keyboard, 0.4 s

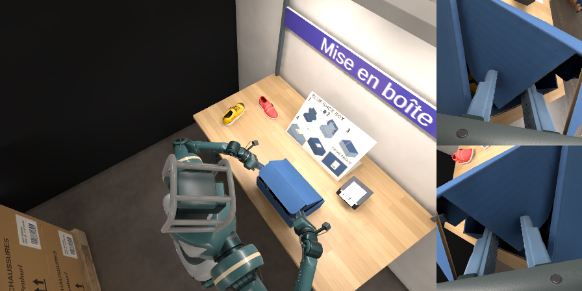R 259 1185 351, 0 51 86, 65 65 -39, 27. L 129 1186 564, 77 52 -37, 6 -63 -77, 29. Base. Camera 1352, -8 85 52, 100 10 0

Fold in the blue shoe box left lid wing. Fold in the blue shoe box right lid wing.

R> a4 f18 s5 i1 q2 l3 x2 L> a7 f18 s1 i2 e2 l2 x4
